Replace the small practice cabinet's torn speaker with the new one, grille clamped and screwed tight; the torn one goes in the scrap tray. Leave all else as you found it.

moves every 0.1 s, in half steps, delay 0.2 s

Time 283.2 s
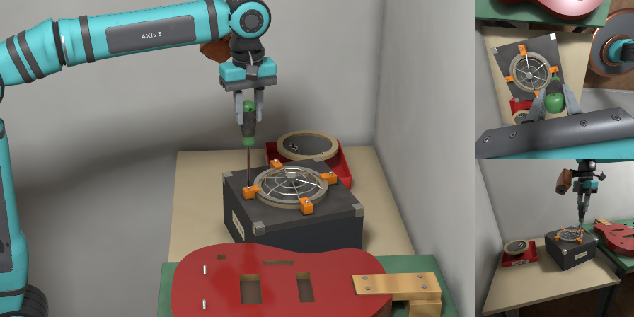C528 R502684630500600500403500475031

R498502497500654500500
R496500498500654500500
R496500498500654500500
R494500499499654498500
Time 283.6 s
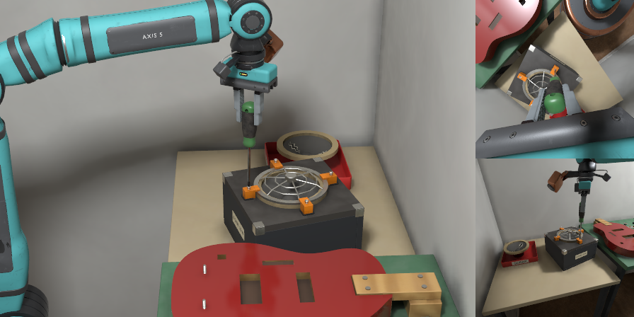C528 R502685629500600500415500553031

R494500499499654498500
R493500500500654500500
R494500499500654500500
R493500500500654500500
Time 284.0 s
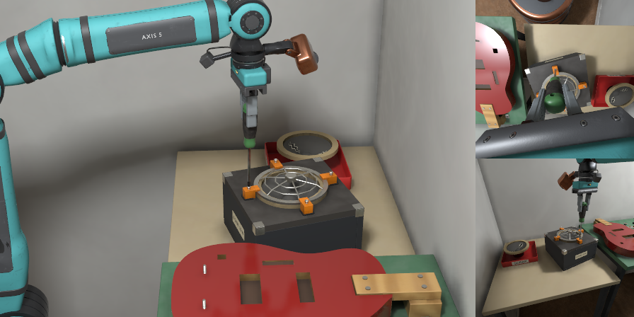C528 R502685629500600500482500598031

R494500502500654500500
R494500502500654500500
R495500503500652500500
R497500502500652500500
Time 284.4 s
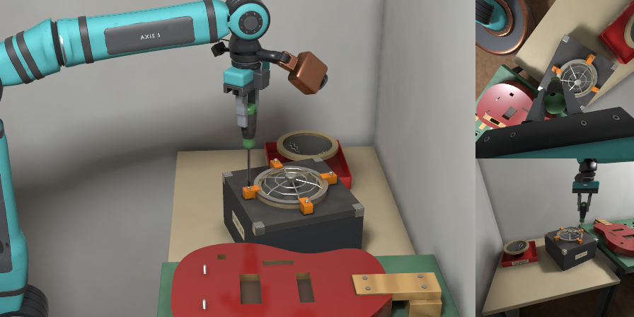C528 R501685629500600500561500579031

R497500502500652500500
R498500504501652502500
R498500504501654502500
R498500504501654502500
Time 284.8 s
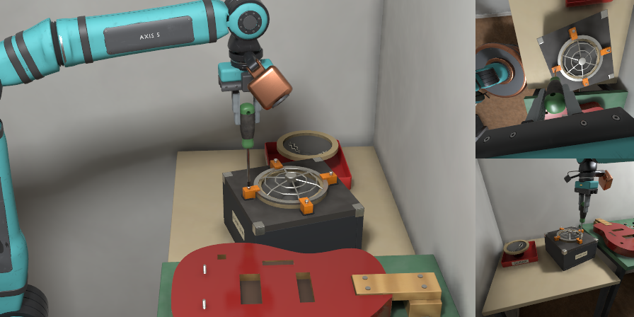C528 R501685629500600500600500509031

R500500503500654500500
R500500503500650500500
R498500501501616502500
hold
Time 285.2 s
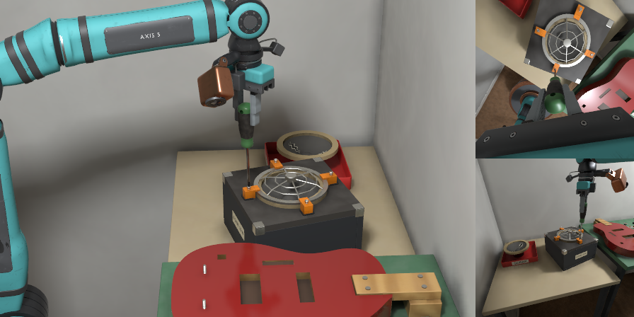C528 R501685630500600500573500432031

hold
R497500500500510500500
hold
hold
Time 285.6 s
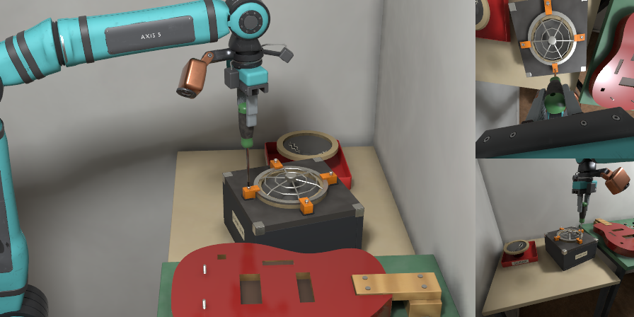C528 R501685630500600500541500409031

hold
R497496500500500500500
R497492500500494500500
R497490500500456500500
R496490498500410500500
R496494498500372500500
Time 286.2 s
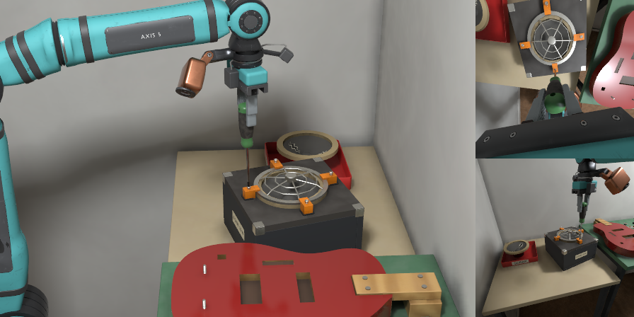C528 R501685630500600500540500409031

R496496498500356500500
R498496497500350500500
R498496497500348500500
R498496497500348500500
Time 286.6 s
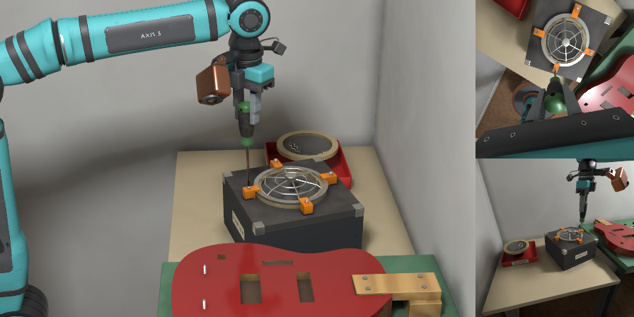C528 R501684630500600500583500444031

R498498497502348499500
R499498498502346499500
R499498498502346499500
R499496498502346499500
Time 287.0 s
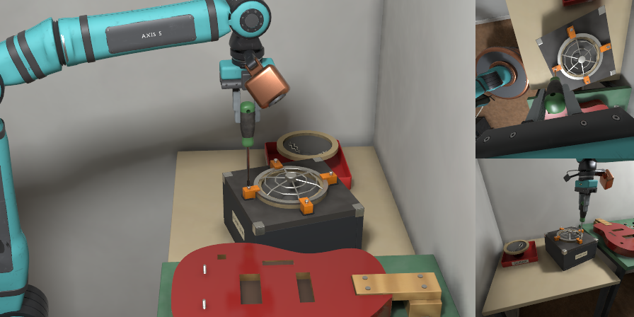C528 R501684629499600500597501523031

R499496498502348499500
R499496498502348499500
R500496500502348499500
R500498500500346500500
